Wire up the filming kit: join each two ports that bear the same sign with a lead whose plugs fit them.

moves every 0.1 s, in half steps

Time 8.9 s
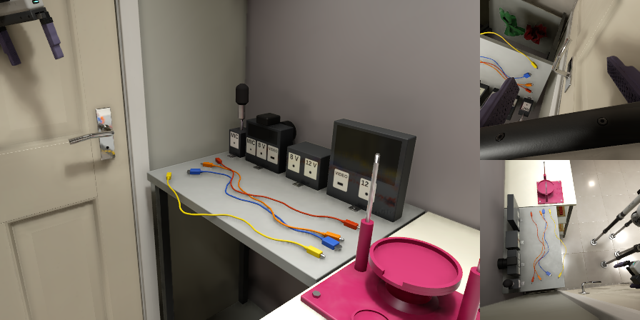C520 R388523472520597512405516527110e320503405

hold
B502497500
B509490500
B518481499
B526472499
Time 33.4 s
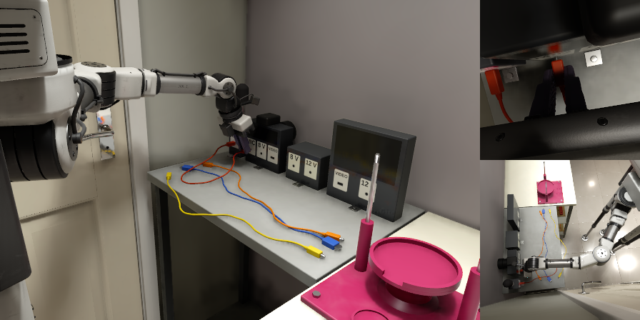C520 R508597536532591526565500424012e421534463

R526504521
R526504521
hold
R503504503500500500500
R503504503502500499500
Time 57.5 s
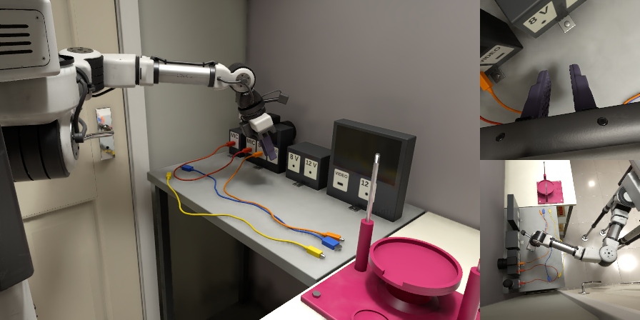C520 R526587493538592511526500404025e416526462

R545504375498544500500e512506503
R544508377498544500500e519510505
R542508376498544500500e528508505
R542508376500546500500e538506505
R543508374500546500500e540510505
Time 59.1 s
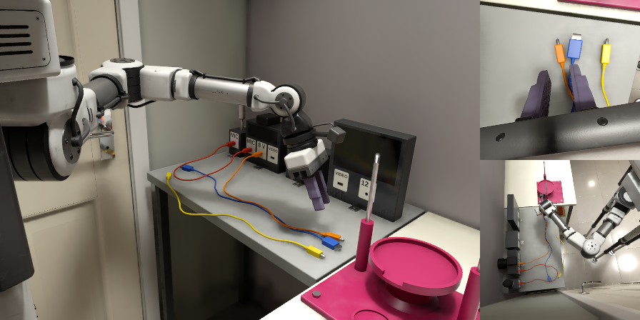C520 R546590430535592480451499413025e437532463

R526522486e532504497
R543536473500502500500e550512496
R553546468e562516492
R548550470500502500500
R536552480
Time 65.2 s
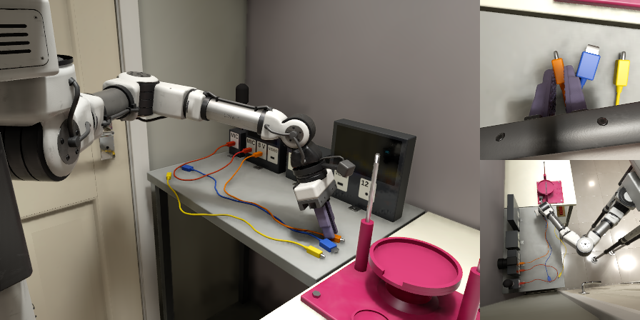C520 R552606426535591479449499414012e445539463

R495456528500478500500
R486430556500462500500e462446503
R473430580500452500500
R462450606500446500500
R455474619500444500500e438472500
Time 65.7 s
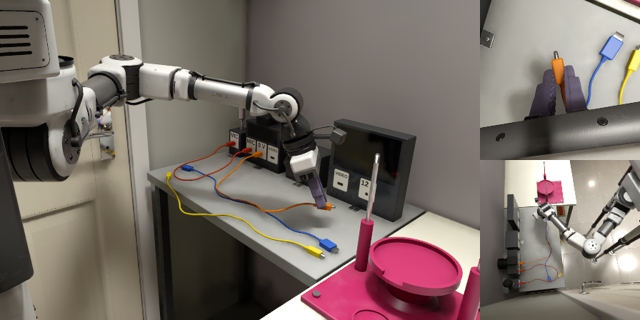C520 R548594438539591489475499403012e435530463

R453486627500444500500e439474498
R451488626502444500500
R450488624501442502500
R451490626501442502500e464486495
R454490625500444500500e472486495
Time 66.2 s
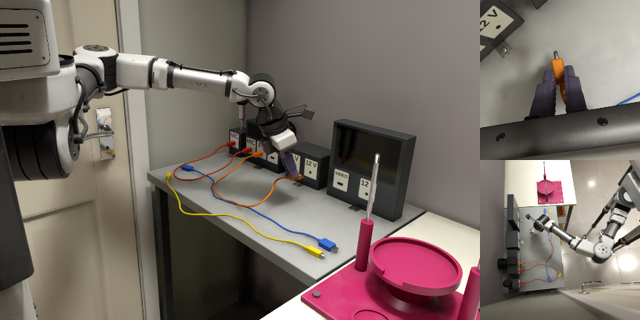C520 R536590473538592511529499404012e423525462

R457494619500446500500e484486496
R474506601502452500500e506494499
R491520580502462500500e522504503
R508526553502474500500
R512524534500484500500
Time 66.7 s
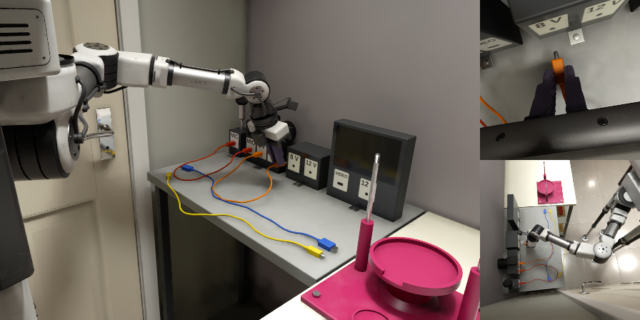C520 R530592496531592524562500421012e424524462

R511514515500492500500
hold
hold
hold
R502502499503500497500
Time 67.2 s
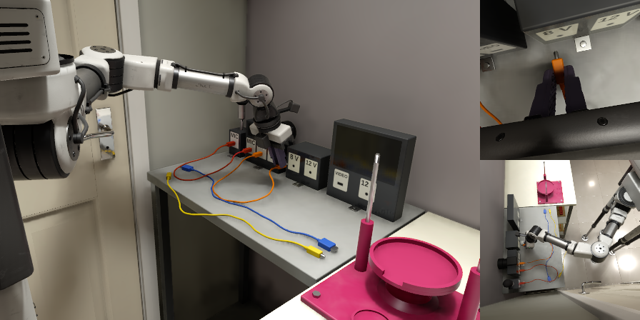C520 R532594498530592525565500424012e426526463

R506504499506500493500
R511506498509502490500
R513506499509502490500
R513506499509502490500
R512504501506502493500
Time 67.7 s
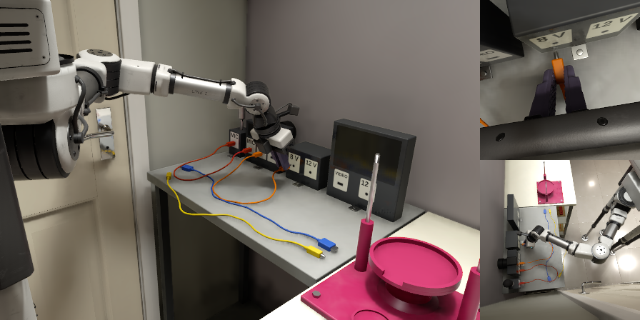C520 R534595498538587531564500423012e424528463

R509502504
R511500507
R510500509
R510500509502500499500
R508500508e506496499
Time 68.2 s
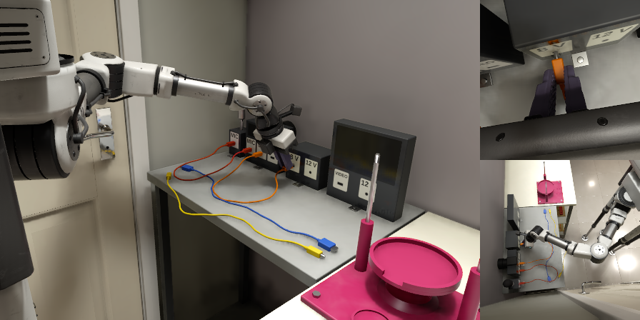C520 R536595499539586532563500423012e426529463

R510500511503500497500
R515500514
R502502500500500500500
R501500502
hold
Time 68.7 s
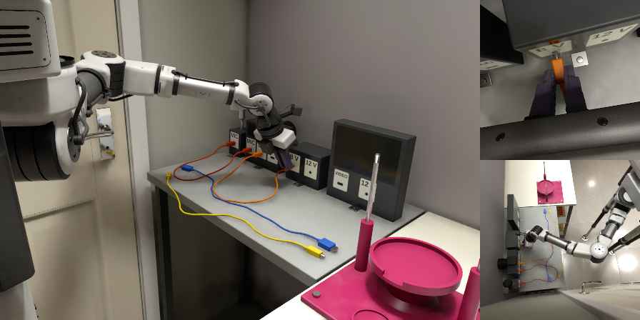C520 R537596499538587531563500422012e426528463

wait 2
R501500502
R501498502
R505498505503500497500
R508498508
R513498513
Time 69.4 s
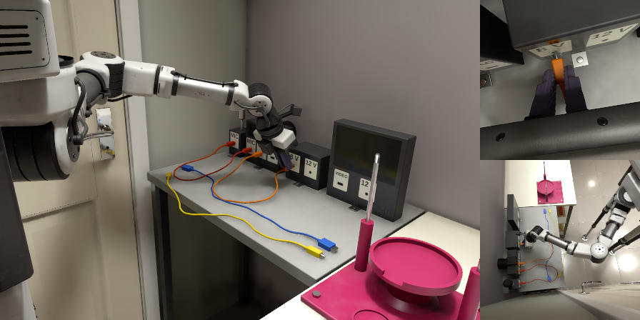C520 R537596499539587531563500422012e426529463

R517498516503498497500
R520498519505498495500
R523500522508500494500
R526500527508500492500
R501504502500500500500
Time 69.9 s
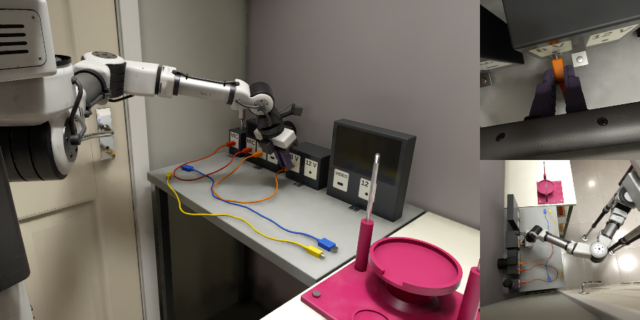C520 R537595499538587531563500423012e427529463

hold
hold
hold
R504498501
hold
hold
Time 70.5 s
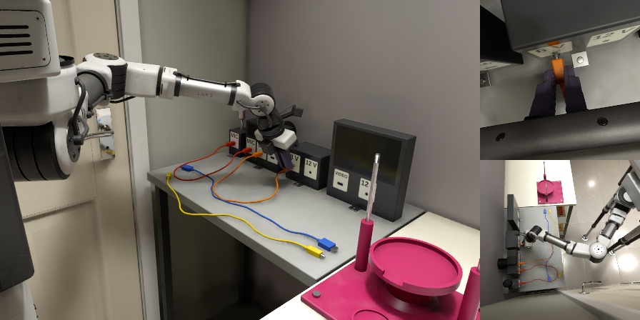C520 R537596500537588530564500423012e427529463

R505498503500500500500
R507498506
R511500507
R512500509
R514498510503500497500
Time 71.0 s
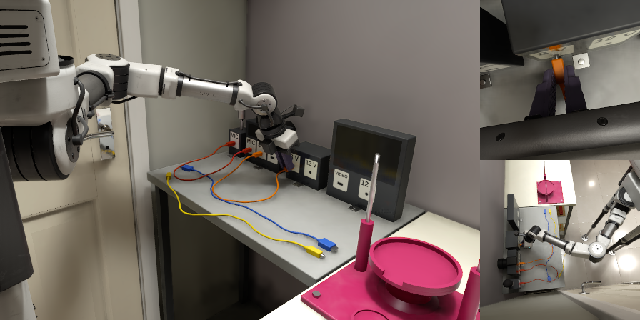C520 R537596500536588530564500423012e429530463

R514500510503502495500
R518500511
R520500513
R523500516504500493500
R521500515
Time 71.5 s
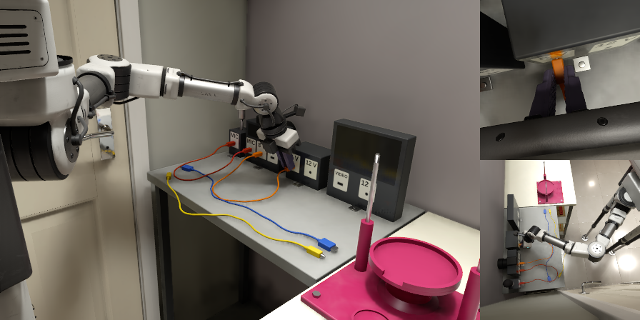C520 R538596501536588530564500423012e430530463

hold
hold
R513500507503500497500e502492499
R504500501502502499500
R504500499500502498500
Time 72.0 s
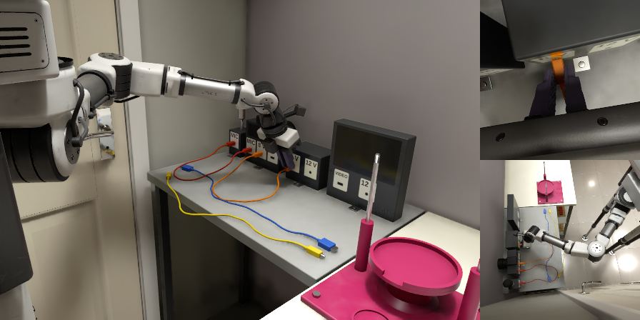C520 R538596501535589529564500423012e430529463

hold
hold
R500500500500500500500
hold
hold
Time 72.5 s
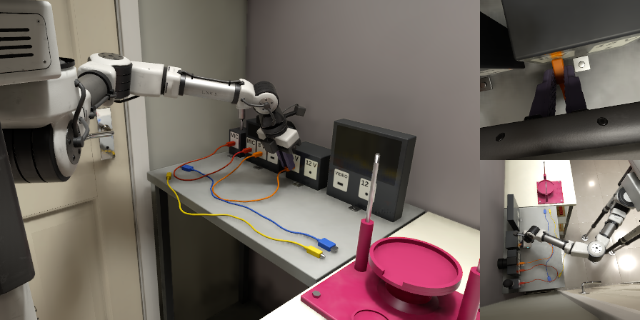C520 R538596501536589529564500423012e430529463

hold
R500500500500500500513
hold
hold
hold
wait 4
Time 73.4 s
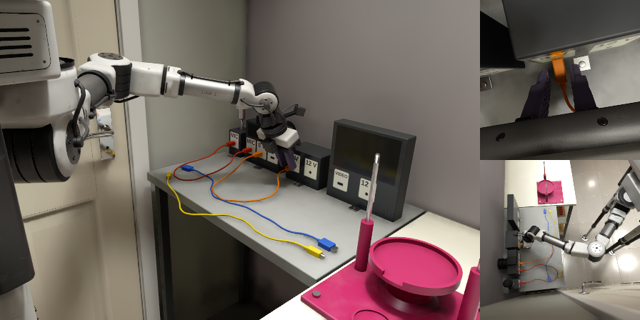C520 R538596501536589529564500423025e430529463

R484476498500488498500
R466456498500476500500
R445450505500460500500
R433466515500450502508e473458491
R427480521498442501500e476460490
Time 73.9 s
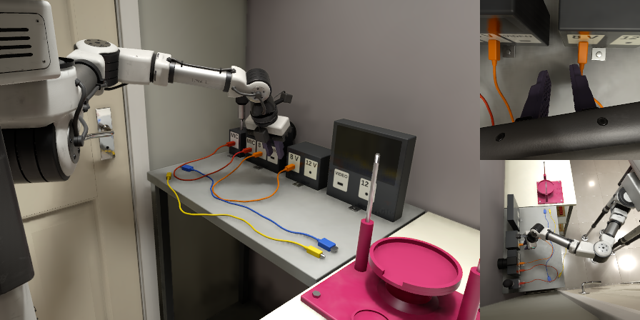C520 R527588503526589538583500445025e424522462

R425488523498440501500
R425494523498440500500
R425498523498440500500
R425502523498440501500e487484495
R423504521498440501500
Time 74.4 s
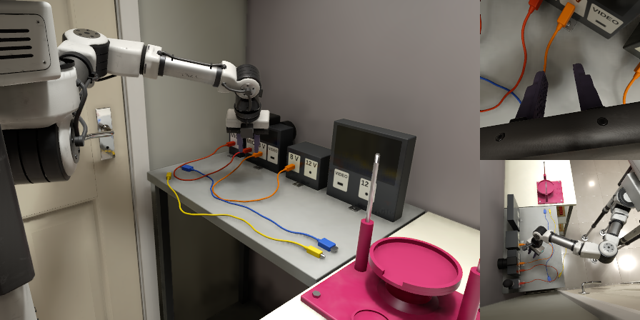C520 R508587509504590544600499494033e419517460

R425506521498442500500
R424510519498442500500
R424510519498440500500e490498498
R425510519498440500500e492498498
R425508519498440500500e492504500
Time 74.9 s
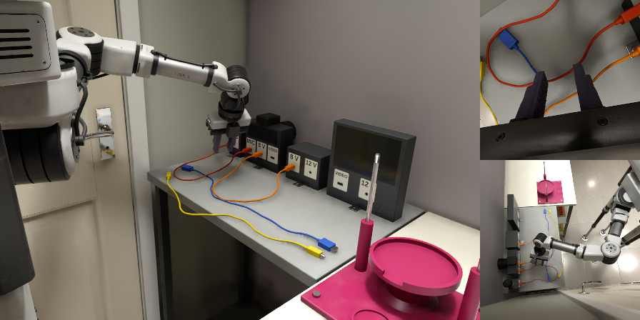C520 R489589514482591539590499544033e416517460

R426508517498442500500e490504500
R428508516498442500500
R433508515498446500500
R441508513498452500500
R453506509498462500500
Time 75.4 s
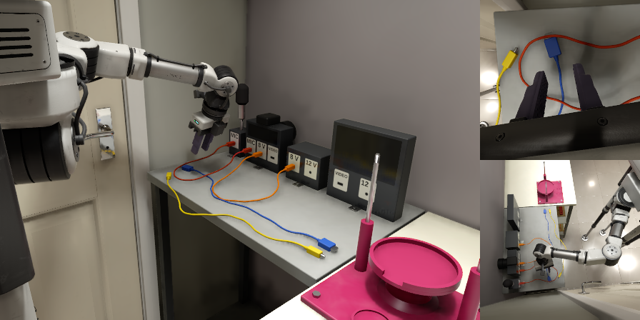C520 R472591518468591525561499580033e413519460

R474502506500478500500
R491500502500492500500
R500500500
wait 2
R488526507e496508501
R478552515e491522502
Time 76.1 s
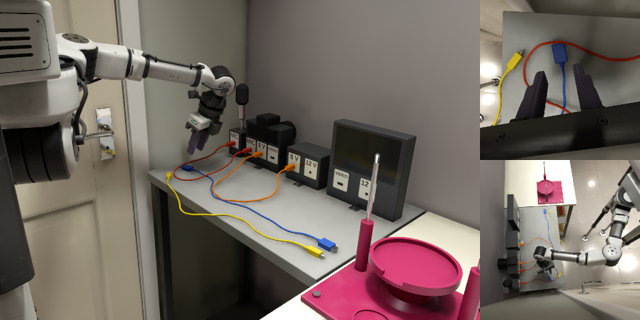C520 R470592518467591523555499583033e413520460

R473570518e491534504
R478568515500502500500e493536504
R484554508e495528503
R490538506e498518501
R498520501
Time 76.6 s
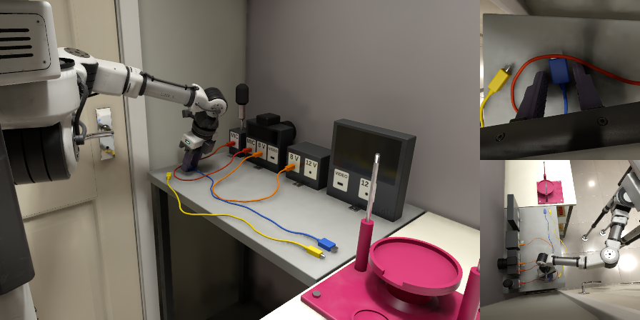C520 R465607522466591523556500583033e411527461

hold
R500506500
R500506500500500498467
hold
R501506502
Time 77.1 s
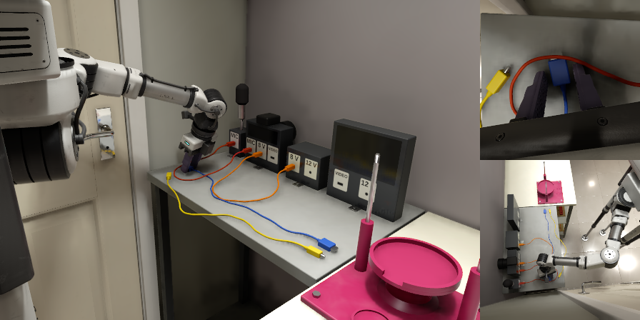C520 R465607522467591523556499583033e411528461

hold
hold
hold
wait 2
R528496488500506500500
R551484475500512500500
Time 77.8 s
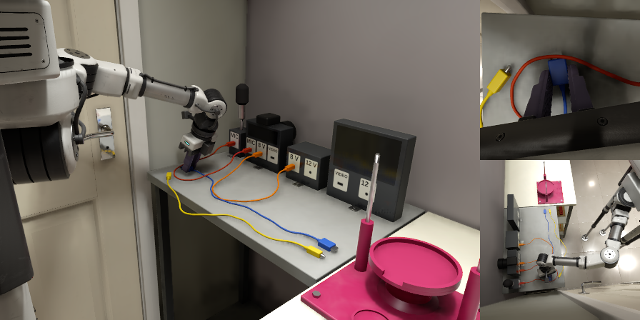C520 R466607521467592523557500582020e412528461

R553464476502530500500
R536446486502544500500e488460491
R526442496500556500500e475454486
R527446498498558500500
R537462499498558500500
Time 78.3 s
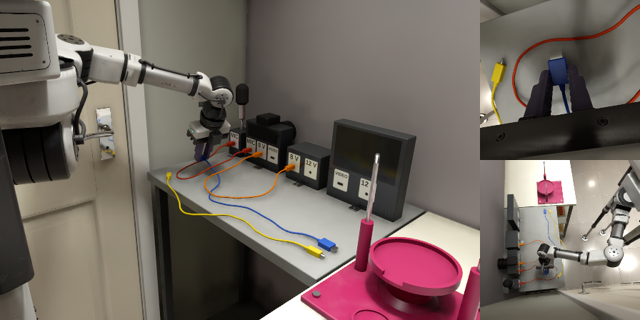C520 R476596517478591534583499556020e409520459

R548474497500558500500
R557486495500560500500e499492498
R562492492500560500500
R566494491500558500500
R566496489500558500500
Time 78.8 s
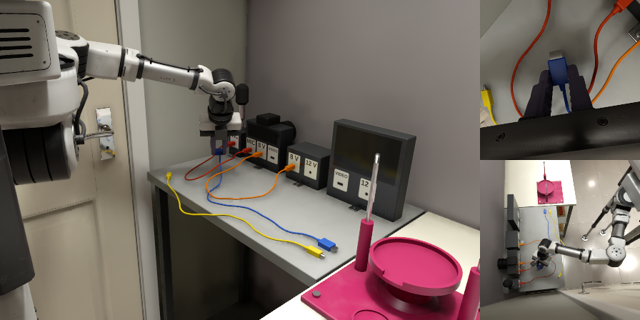C520 R490592516497591541600500508020e409519459

R566494491500558500500e507508504
R564494491500560500500e509508504
R564494491500560500500e511508505
R564496489500558500500e513512505
R564498491500558500500
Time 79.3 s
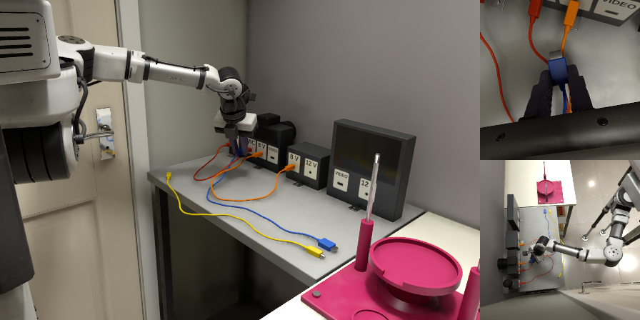C520 R506590513517591537591500458020e412521460

R559504494500556500500
R550514504500550500500
R542524512500540500500
R531526516500530500500
R522520511502520499500e514514503
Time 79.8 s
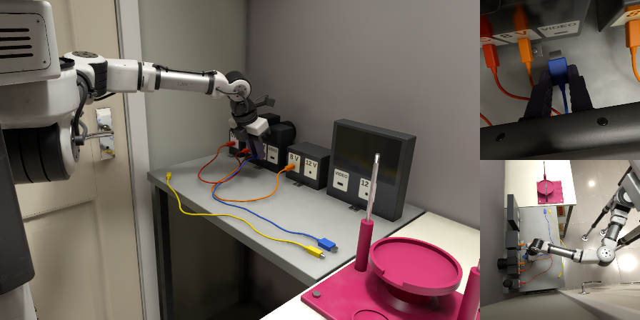C520 R517593514530591528569500428020e417529462

R509512506502510499500e506504501
R501502502500504500500
hold
R500500500
hold
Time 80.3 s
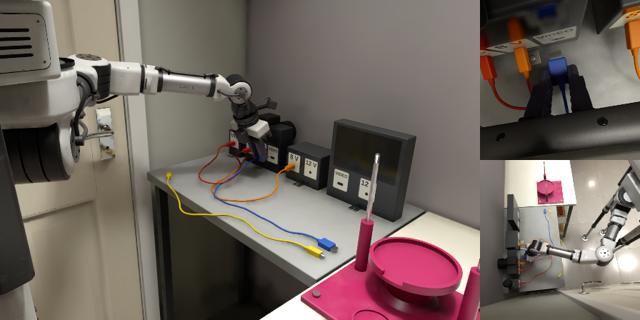C520 R519595515532591526564500423020e418530462

hold
R512506503502498500500
R521512505
R523512506
R515504508
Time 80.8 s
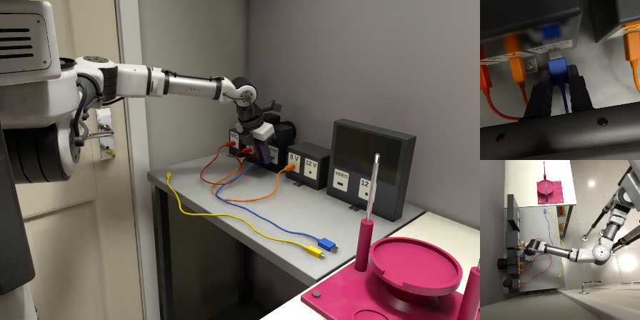C520 R523597516531591527565501424020e422531463

R510500509
R508500508
R512500511502500499500
R514500512505500497500
R515500514
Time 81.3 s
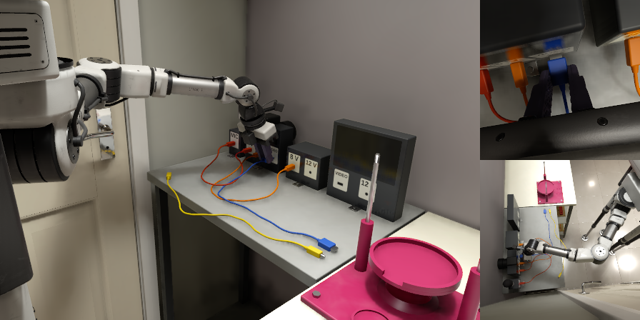C520 R524597517530591527565501424020e424532463

R519500515505500495500
R521500517
R524500520506500493500
R525500523
R527500523506500491500
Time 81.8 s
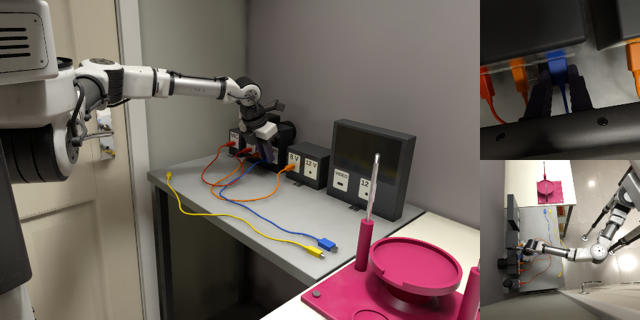C520 R525597518531591527564501423020e426533463

R524500520
hold
hold
R512500509503498497500
R502500500500498500500e498492500
R499500498e494488499
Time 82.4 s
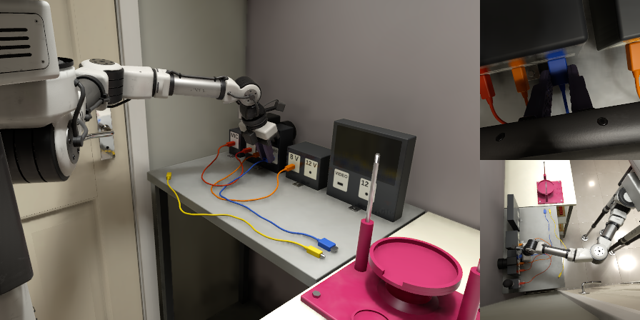C520 R525597518531591527564501423020e425532463

Re500494500
hold
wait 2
R500500498500500500513
hold
hold
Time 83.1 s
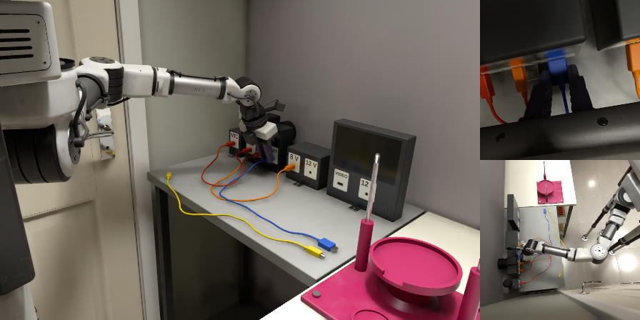C520 R525597518531591527565501424020e425531463

hold
hold
hold
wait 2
R498476481500508500500
R500454459500520500500
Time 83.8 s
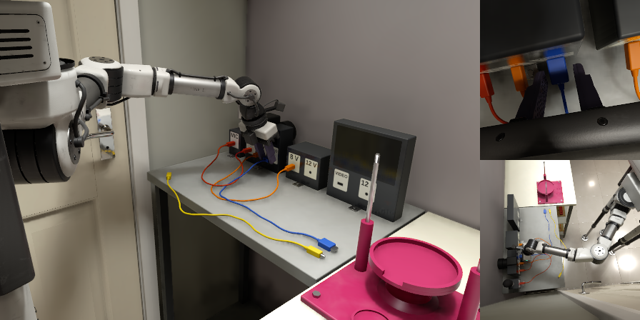C520 R524596516531591527564501423033e424531463

R508448426500536500500
R518464401500548502500e474486496
R527480387498554501500e480494497
R528488383498556500500e488500499
R529494381498558500500e494504499
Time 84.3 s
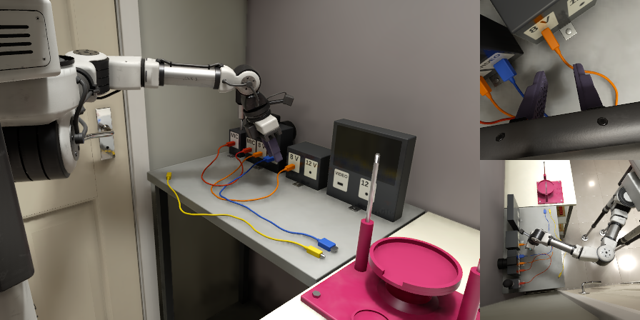C520 R529587493539591513529501404033e418528462

R529500381500560500500e504510501
R529504381500560502500e512514503
R529506379498558501500e519516505
R527510381498558501500e528516505
R527508381498558500500
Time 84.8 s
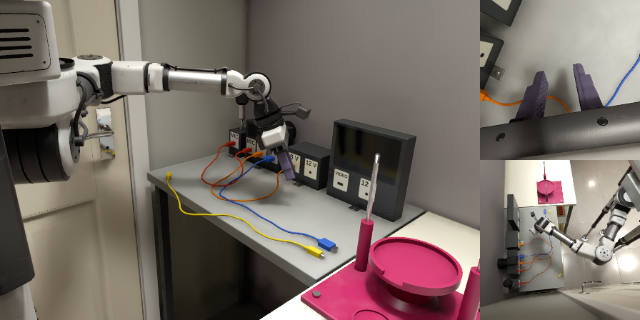C520 R534588466540592494484501401033e421530463

R525508380500558500500
R524508382500558500500
R523508386500556502500e555512503
R522508392500554502500e557512501
R519506406500546500500e556510499
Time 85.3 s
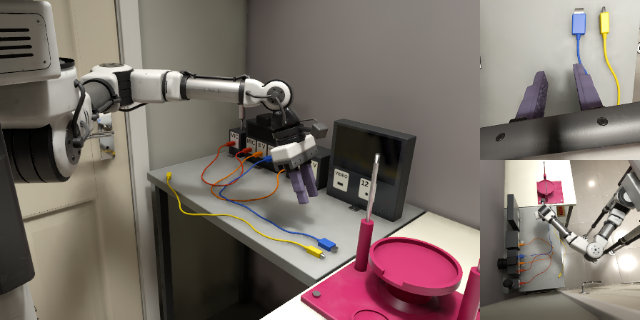C520 R540590437532592476438501421033e433535463

R514508425498536500500e544512498
R510504459498522500500
R504502484
hold
hold
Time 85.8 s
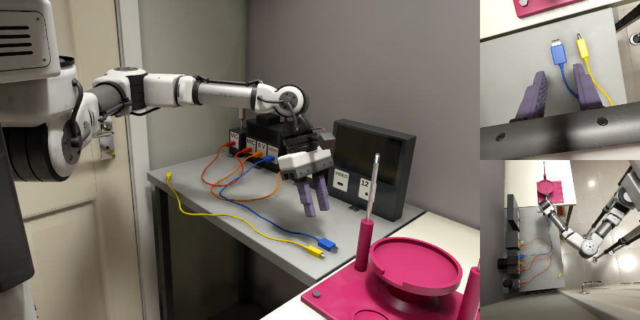C520 R543591424526592469422501437033e439536463

hold
R510526492
R519552482
R522568478500502500500e528530496
R519564482e526526496
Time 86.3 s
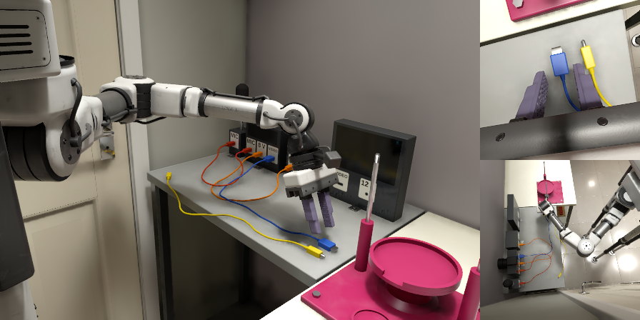C520 R546601421525592469422500437033e443541463

R513552489
R506538491
R502518499
hold
hold
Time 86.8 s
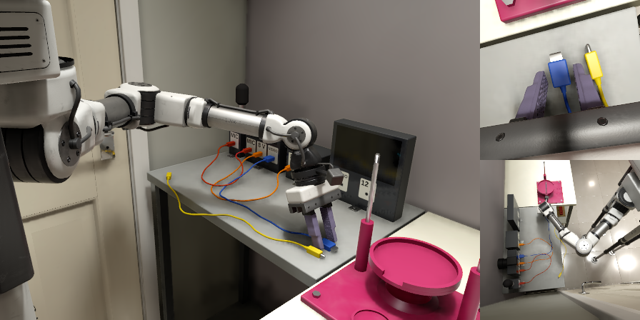C520 R547607419526592469422501437033e445544462

R500504500502500500467
hold
hold
R503504503500500500500
hold
